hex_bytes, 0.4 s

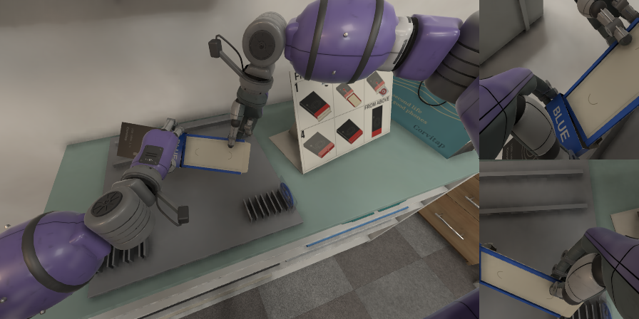R -18 323 332, -33 75 -57, 16 64 75, 0, tips 15 42 124, 23 53 125, 7 52 125, -10 43 56. L -160 342 326, -11 72 69, -17 67 -73, 84, tips 15 1 125, 23 -98 126, 6 -98 126, -10 -44 56. Base. Head -19 49. Camera 489, 0 76 65, 100 0 0

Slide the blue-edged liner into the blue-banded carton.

84C7EE8707FF8AE811FFF800800800800800800800800800800800800800800800800800800480800800800800800800800800800800800800800800800800800
